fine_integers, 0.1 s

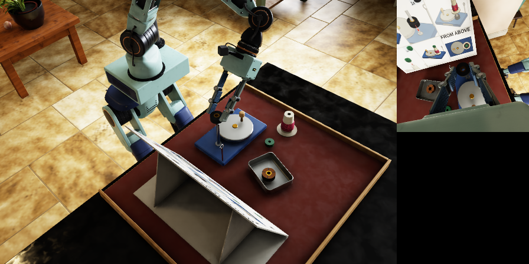R 498 -75 1096, 1 -65 -76, -100 -1 0, 38. Base. Camera 1051 -626 1853, -52 44 -73, 70 71 -8
49756,-7483,109567,18277,-17990,6661,3817,0,0,0

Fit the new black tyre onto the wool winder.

49754,-7484,109272,18283,-17983,6669,61,-6,-1,1
